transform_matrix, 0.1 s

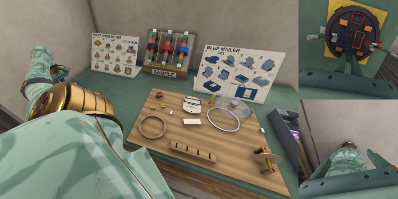R 167 -253 440, -1 0 -100, -63 -78 0, 110. L -47 808 934, 2 -1 -100, -76 -65 0, 17. Base. Head 58 44. Camera 113 70 1368, 38 61 -69, 85 -52 0
right matrix: 0.778 -0.629 -0.009 0.167 -0.629 -0.778 0.002 -0.253 -0.008 0.004 -1.000 0.440; gripper: 0.110
left matrix: 0.645 -0.764 0.016 -0.047 -0.764 -0.645 -0.011 0.808 0.019 -0.005 -1.000 0.934; gripper: 0.017
base: 0.000 0.000 0.000
head: 1.019 0.767

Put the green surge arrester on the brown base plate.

left matrix: 0.645 -0.764 0.015 -0.047 -0.764 -0.645 -0.010 0.807 0.018 -0.005 -1.000 0.934; gripper: 0.027
